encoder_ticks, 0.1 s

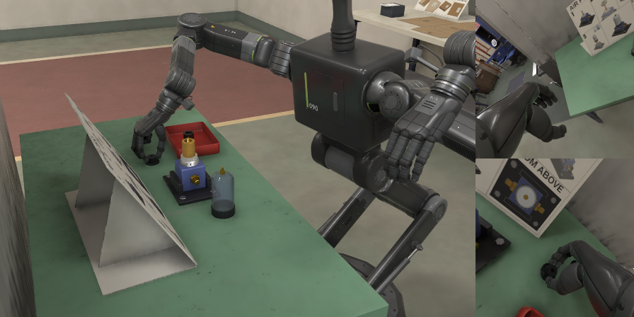R joints 121 59 -120 119 -123 62 -102, 516 -258 21, 0 0 -100, 99 -12 0, 23, tips 15 27 125, 24 66 126, 7 65 126, -10 40 66, -21 40 59. L joints 18 81 44 115 89 -108 19, 350 457 242, 0 0 -100, -100 0 0, 52, tips 15 -13 124, 21 -80 125, 4 -80 125, -12 -81 122, -28 -83 109. Torso joints 184. Base. Camera 1033 918 652, -51 -73 -45, -82 57 0
3428,2715,678,3399,648,2752,883,23,15,27,125,24,66,126,7,65,126,-10,40,66,-21,40,59,2257,2965,2546,3358,3060,824,2269,52,15,-13,124,21,-80,125,4,-80,125,-12,-81,122,-28,-83,109,184,0,0,2048

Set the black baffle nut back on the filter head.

3428,2715,678,3399,648,2752,883,5,17,46,119,22,56,123,6,56,122,-10,40,63,-21,40,56,2257,2965,2546,3358,3060,824,2269,52,15,-13,124,21,-80,125,4,-80,125,-12,-80,122,-28,-83,109,184,0,0,2048
